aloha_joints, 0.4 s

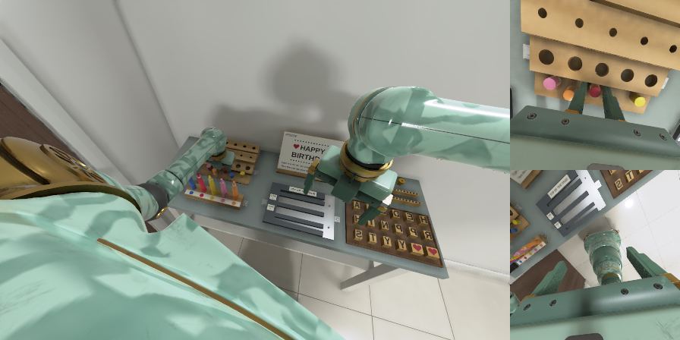R joints 100 9 -97 106 126 -99 126, 347 25 1130, 0 0 -100, 0 -100 0, 110. L joints 15 28 1 73 52 -92 -141, 437 459 830, 17 6 -98, 35 -94 0, 30. Torso joints 458. Base. Camera 92 44 1489, 50 36 -79, 59 -81 0
[0.255, 0.486, 0.021, 1.266, 0.912, -1.605, -2.456, 0.27, 1.744, 0.157, -1.699, 1.843, 2.191, -1.723, 2.199, 1.00, 0.458, 0.000, 0.000, 0.000]

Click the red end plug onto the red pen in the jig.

[0.253, 0.485, 0.019, 1.264, 0.909, -1.598, -2.458, 0.00, 1.744, 0.156, -1.699, 1.841, 2.192, -1.723, 2.198, 1.00, 0.458, 0.000, 0.000, 0.000]
